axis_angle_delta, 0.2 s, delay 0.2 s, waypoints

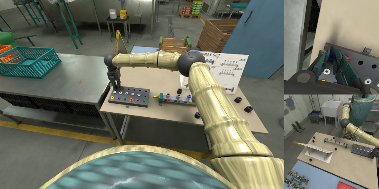R 721 309 19, 0 1 -100, -1 -100 -1, 20. Base. Camera 128 12 618, 66 10 -74, 15 -99 0

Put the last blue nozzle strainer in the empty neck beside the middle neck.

position: 0.0 0.0 2.2; rotation: -0.76 -0.19 0.62 0.6; gripper: 1.0
base: 0.0 0.0 0.0
